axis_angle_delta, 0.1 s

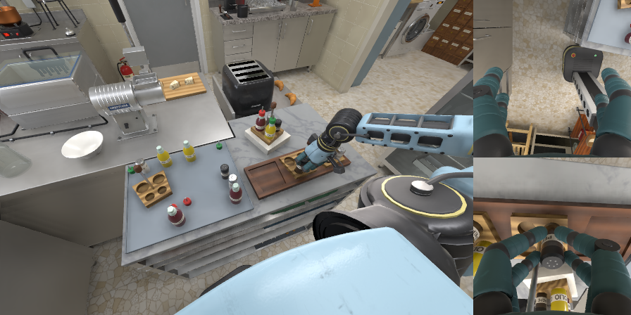R 307 -442 99, 17 -1 -99, 8 100 0, 7, tips 18 -13 128, 19 10 128, -19 21 131, -19 -21 131. L 357 359 356, 0 0 -100, 0 -100 0, 112, tips 19 66 131, 19 -66 131, -19 -66 131, -19 66 131. Base. Head -30 52. Camera 117 -38 613, 53 -31 -79, -50 -87 0

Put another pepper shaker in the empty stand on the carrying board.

right position: 0.0 0.0 -0.7; rotation: -0.91 -0.40 0.07 0.1; gripper: 0.7; thumb: 0.0 0.0 0.0; index: 0.0 0.0 0.0; middle: 0.0 -1.2 -0.4; ring: 0.0 1.2 -0.4
left position: 0.0 0.0 0.0
base: 0.0 0.0 0.0
head: 0.1 0.0
